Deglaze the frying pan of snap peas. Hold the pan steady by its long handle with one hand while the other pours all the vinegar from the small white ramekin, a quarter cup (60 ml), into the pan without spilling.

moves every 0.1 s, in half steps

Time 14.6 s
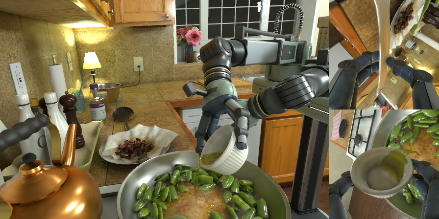C517 R529553342491568428458563565078t500449646i512547646m488542646e552513405 L536565399438554558433426497004t500512644i512491645m488488647e594530379

R495498496498518480500
R495498496498520480500
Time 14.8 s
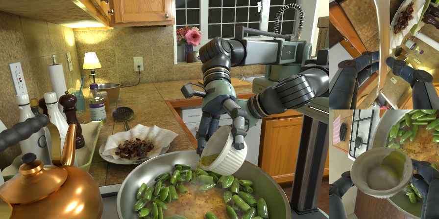C517 R529553341491568428465566566078t500449646i512547646m488542646e551513404 L536565399438554558433426497004t500512644i512491645m488488647e594530379

R495496496496520480500
R495496496496522478500
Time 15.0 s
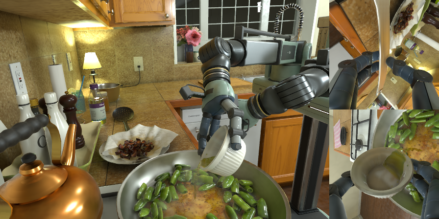C517 R528553341490568427472568568078t500449646i512547646m488542646e551513404 L536565399438554558433426497004t500512644i512491645m488488647e594530379

R495498496495522477500
R493498496493524475500
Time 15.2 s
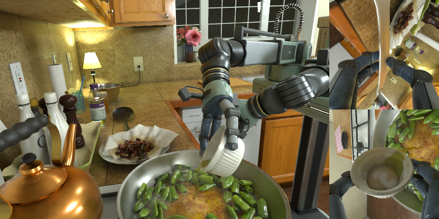C517 R528553340490568427481571568078t500449646i512547646m488542646e551513403 L536565399438554558433426497004t500512644i512491645m488488647e594530379

R493498496493526475500
R490498497491528474500
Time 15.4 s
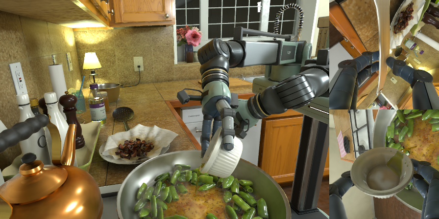C517 R527553340490567427491573568078t500449646i512547646m488542646e550513403 L536565399438554558433426497004t500512644i512491645m488488647e594530379

R490500497489530474500
R490500499486530471500
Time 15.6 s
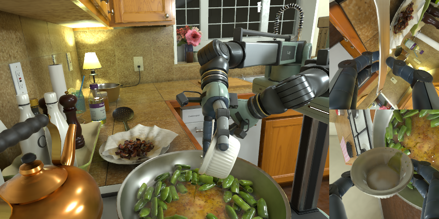C517 R526553339488566426503575566078t500449646i512547646m488542646e550514403 L536565399438554558433426497004t500512644i512491645m488488647e594530379

R490500499484532470500
R489498501482534469500
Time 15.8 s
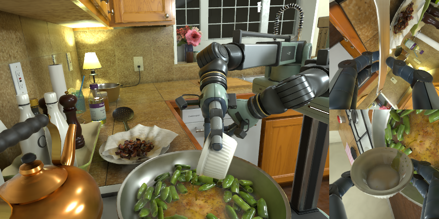C517 R525553339487563424515577562078t500449646i512547646m488542646e550515404 L536565399438554558433426497004t500512644i512491645m488488647e594530379

R489498503482534469500
R488496505480536471500
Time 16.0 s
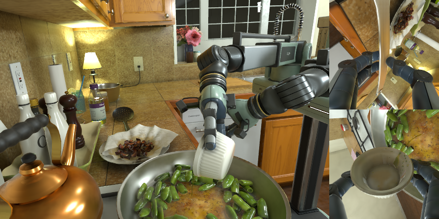C517 R524553339485561422528578556078t500449646i512547646m488542646e550517405 L536565399438554558433426497004t500512644i512491645m488488647e594530379

R488496505478536470500
R487496507477536472500
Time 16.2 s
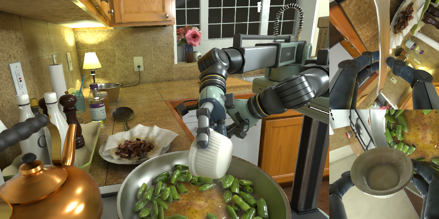C517 R523553339482557420539579547078t500449646i512547646m488542646e551518406 L536565399438554558433426497004t500512644i512491645m488488647e594530379

R489498507475534473500 Lt500495498
R491498510476532478500
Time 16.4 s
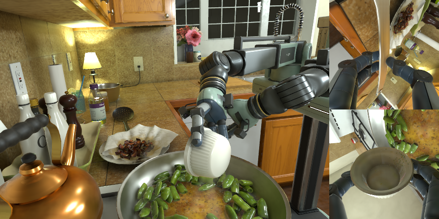C517 R522553340478553418549578538078t500449646i512547646m488542646e552520408 L536565399438554558433426497004t500512644i512491645m488488647e594530379

R493498508477530480500
R494496506482524484500
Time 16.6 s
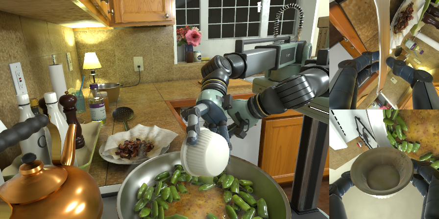C517 R521553340474549417556577528078t500449646i512547646m488542646e554522409 L536565399438554558433426497004t500512644i512491645m488488647e594530379

R496496505487518489500
R499498504492510493500
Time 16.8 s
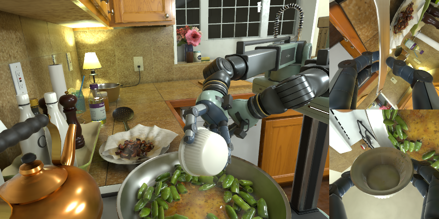C517 R521553340472547417560577523078t500449646i512547646m488542646e555523410 L536565399438554558433426497004t500512644i512491645m488488647e594530379

hold
hold
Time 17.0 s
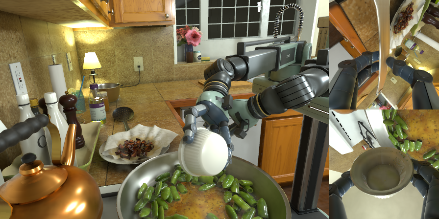C517 R521553340471546416561576521078t500449646i512547646m488542646e556524410 L536565399438554558433426497004t500512644i512491645m488488647e594530379

R499496502
hold
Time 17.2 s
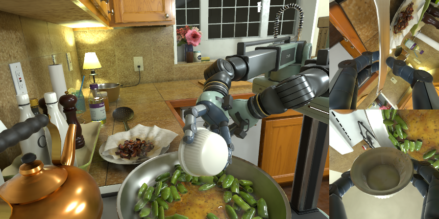C517 R521553340471546416561576521078t500449646i512547646m488542646e556524410 L536565399438554558433426497004t500512644i512491645m488488647e594530379

hold
hold
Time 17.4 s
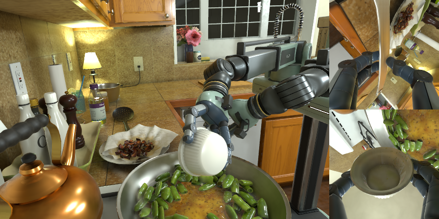C517 R521553340471546416561576521078t500449646i512547646m488542646e556524410 L536565399438554558433426497004t500512644i512491645m488488647e594530379

hold
R502498501503496503500
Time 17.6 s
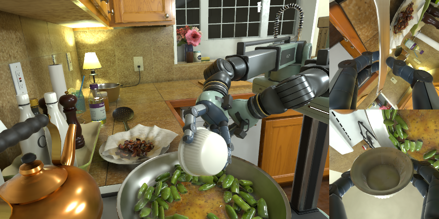C517 R521553340471547416561576521078t500449646i512547646m488542646e555524410 L536565399438554558433426497004t500512644i512491645m488488647e594530379

R502498501506492506500
R504496499512484510500
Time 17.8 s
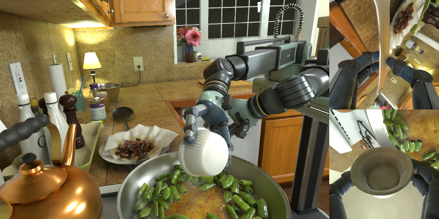C517 R521553340472548417559577524078t500449646i512547646m488542646e555524410 L536565399438554558433426497004t500512644i512491645m488488647e594530379

R505496497516478516500
R508496496521472519500
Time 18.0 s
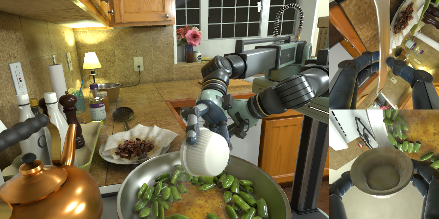C517 R522553340475550417554578531078t500449646i512547646m488542646e554522409 L536565399438554558433426497004t500512644i512491645m488488647e594530379

R510498495524468524500
R512496495523466526500
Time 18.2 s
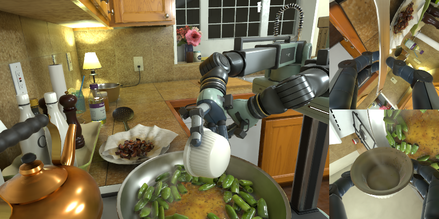C517 R522553339479555419546579541078t500449646i512547646m488542646e552521408 L536565399438554558433426497004t500512644i512491645m488488647e594530379

R513496498523464526500
R513496498523464528500
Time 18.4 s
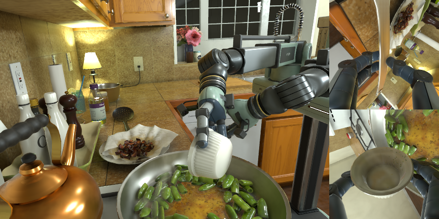C517 R524553339483559421535579551078t500449646i512547646m488542646e551519407 L536565399438554558433426497004t500512644i512491645m488488647e594530379

R513496500520464529500
R515496500518464531500
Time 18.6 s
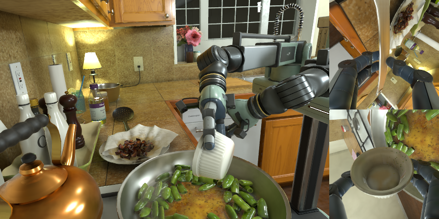C517 R525553339486562423523578558078t500449646i512547646m488542646e550517405 L536565399438554558433426497004t500512644i512491645m488488647e594530379

R513494504518464531500
R513494506515466532500
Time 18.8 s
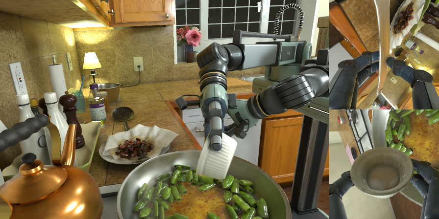C517 R526553339488564424510576564078t500449646i512547646m488542646e550515404 L536565399438554558433426497004t500512644i512491645m488488647e594530379

R510494509515466534500 Li500510495
R504494514513466533500
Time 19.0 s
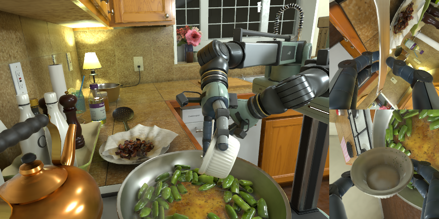C517 R527553340489566426496574567078t500449646i512547646m488542646e550514404 L536565399438554558433426497004t500512644i512491645m488488647e594530379

R498492518510464535500
R492492527508464534500
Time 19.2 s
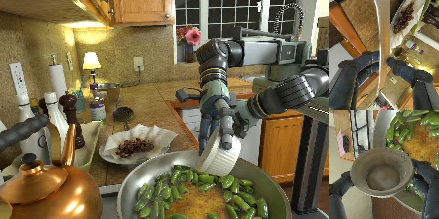C517 R526553341490568427482571568078t500449646i512547646m488542646e550513404 L536565399438554558433426497004t500512644i512491645m488488647e594530379

R487494534508464536500
R482494543506466535500
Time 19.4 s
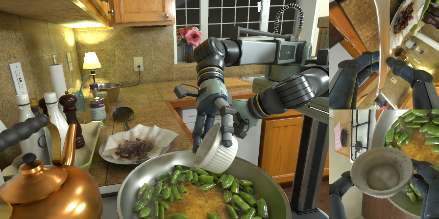C517 R525552344491568427469567567078t500449646i512547646m488542646e549512406 L536565399438554558433426497004t500512644i512491645m488488647e594530379

R476494549504466535500
R469492557501466536500
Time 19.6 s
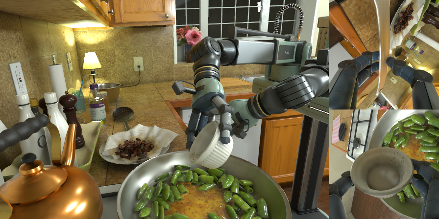C517 R523552348491568427456563564078t500449646i512547646m488542646e547512409 L536565399438554558433426497004t500512644i512491645m488488647e594530379

R464492566499464535500
R462494576499464537500
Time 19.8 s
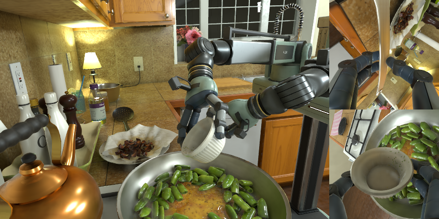C517 R521552353491567426444558559078t500449646i512547646m488542646e545512414 L536565399438554558433426497004t500512644i512491645m488488647e594530379

R459494586497466537500
R456496595495466536500
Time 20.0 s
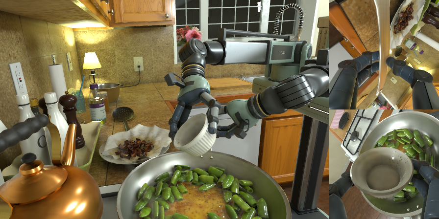C517 R517552360492566425432552553078t500449646i512547646m488542646e542513420 L536565399438554558433426497004t500512644i512491645m488488647e594530379

R455496603493466536500
R455498612491466537500
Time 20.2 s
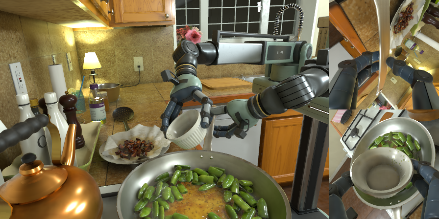C517 R513551368492563423423545545078t500449646i512547646m488542646e539514428 L536565399438554558433426497004t500512644i512491645m488488647e594530379

R456498614489466536500
R457498617487466536500
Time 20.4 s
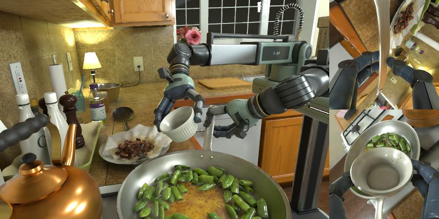C517 R510551377493560420415538536078t500449646i512547646m488542646e536515437 L536565399438554558433426497004t500512644i512491645m488488647e594530379

R459500617487466536500
R460500620485466535500
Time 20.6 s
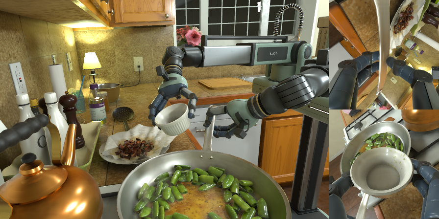C517 R507551386495556417408531526078t500449646i512547646m488542646e532517446 L536565399438554558433426497004t500512644i512491645m488488647e594530379

R462502620483466534500
R464504623482466532500
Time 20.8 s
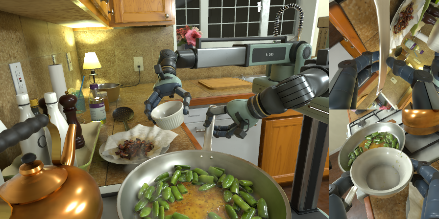C517 R504552396498552415404523516078t500449646i512547646m488542646e529520456 L536565400438554558433426497004t500512644i512491645m488488647e594530379

R462506627480466531500
R464508633480468529500
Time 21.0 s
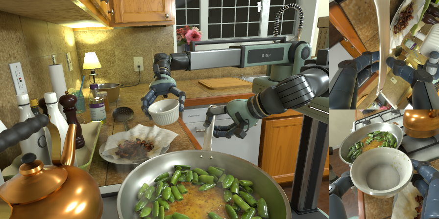C517 R501552406502547412401515505078t500449646i512547646m488542646e524522466 L536565400438554558433426497004t500512644i512491645m488488647e594530379

R465510640481470526500
R470510644483476522500
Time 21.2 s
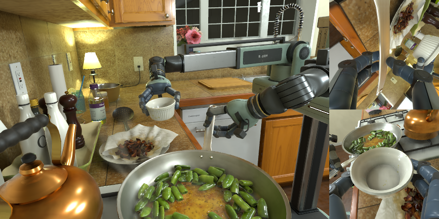C517 R498553417506543410400508497078t500449646i512547646m488542646e520526476 L536565400438554558433426497004t500512644i512491645m488488647e594530379

R473510645486482517500
R477512646490488512500
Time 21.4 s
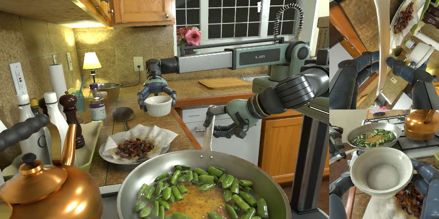C517 R496554429509539408400503492078t500449646i512547646m488542646e516528487 L536565400438554558433426497004t500512644i512491645m488488647e594530379

R482516645494492506500
R486520644497496503500
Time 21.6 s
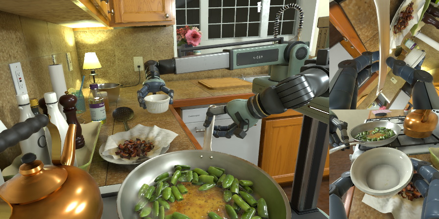C517 R494556441510538408401500489078t500449646i512547646m488542646e514530497 L536565400438554558433426497004t500512644i512491645m488488647e594530379

R491528642497500501500
R494538641500502500500 L502496501
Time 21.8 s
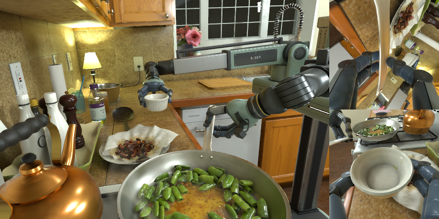C517 R493558452510537408401500490078t500449646i512547646m488542646e513532507 L536565400438554558433426497004t500512644i512491645m488488647e594530379

R495550635
R495568624
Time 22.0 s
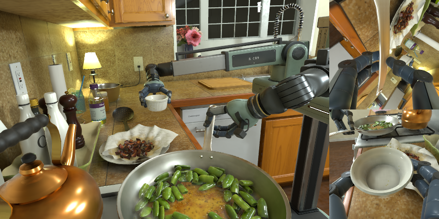C517 R493562463509537408400500490078t500449646i512547646m488542646e513536516 L536565400438554558433426497004t500512644i512491645m488488647e594530379

R496586608
R496600580
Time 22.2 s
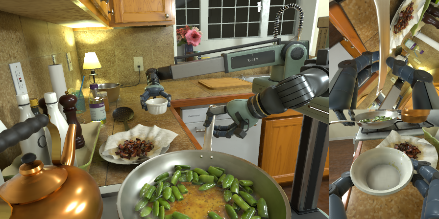C517 R493570472509537408400500490078t500449646i512547646m488542646e512541524 L536565400438554558433426497004t500512644i512491645m488488647e594530379

R497602556
R499590531
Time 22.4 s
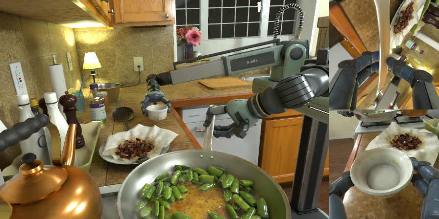C517 R492578476509537408400500490078t500449646i512547646m488542646e511549529 L536565400438554558433426497004t500512644i512491645m488488647e594530379

R500574515
R501554504
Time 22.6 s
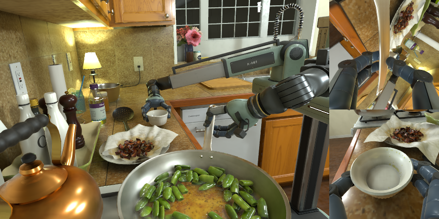C517 R492584478509537408400500490078t500449646i512547646m488542646e511554530 L536565400438554558433426497004t500512644i512491645m488488647e594530379

R501538503
R502520501
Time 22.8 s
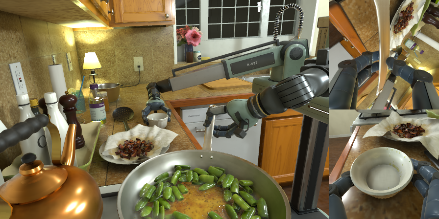C517 R492587478509537408400500490078t500449646i512547646m488542646e511558531 L536565400438554558433426497004t500512644i512491645m488488647e594530379

hold
hold
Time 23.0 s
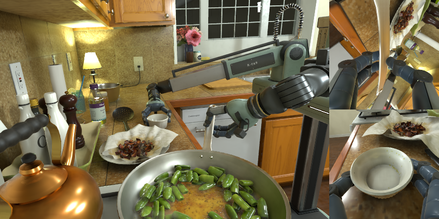C517 R492588478509538408400500490078t500449646i512547646m488542646e511559531 L536565400438554558433426497004t500512644i512491645m488488647e594530379

hold
R500498500
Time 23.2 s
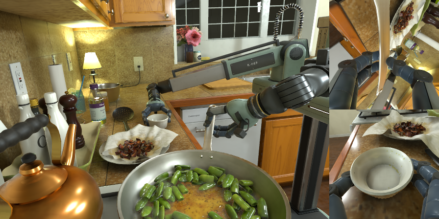C517 R492588478509538408400500490078t500449646i512547646m488542646e511559531 L536565400438554558433426497004t500512644i512491645m488488647e594530379

Ri500488500m500489500
Rt500507500i500494500m500495500 Lt500498499i500505498m500505498
